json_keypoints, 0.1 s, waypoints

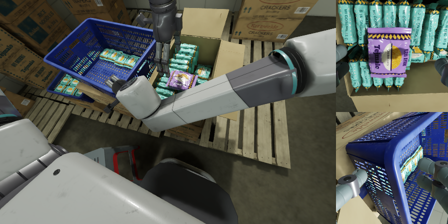R 410 355 833, 23 77 -60, 23 55 80, 60, tips 0 -39 146, 12 38 146, -12 38 146. L 555 184 895, 0 0 -100, 100 -2 0, 105, tips 0 62 145, 12 -61 147, -12 -61 147. Camera 271 35 1180, 31 28 -91, 37 -92 -15
{"right": {"points": [381.7, 262.9, 904.4, 400.5, 332.9, 800.7, 418.8, 377.2, 865.1], "thumb": [0.0, -39.1, 145.6], "index": [11.5, 38.3, 146.3], "middle": [-11.5, 38.3, 146.3]}, "left": {"points": [554.8, 183.7, 1015.3, 617.9, 182.5, 895.5, 492.4, 185.3, 895.1], "thumb": [0.0, 61.6, 145.3], "index": [11.5, -61.0, 146.9], "middle": [-11.5, -61.0, 146.9]}}

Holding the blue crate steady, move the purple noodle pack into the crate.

{"right": {"points": [385.4, 263.1, 899.8, 401.3, 336.6, 797.8, 420.1, 379.7, 864.3], "thumb": [0.0, -39.7, 145.7], "index": [11.5, 38.9, 146.3], "middle": [-11.5, 38.9, 146.3]}, "left": {"points": [552.4, 179.0, 1009.5, 615.6, 179.6, 889.6, 489.7, 178.3, 889.3], "thumb": [0.0, 62.0, 146.1], "index": [11.5, -61.4, 146.8], "middle": [-11.5, -61.4, 146.8]}}
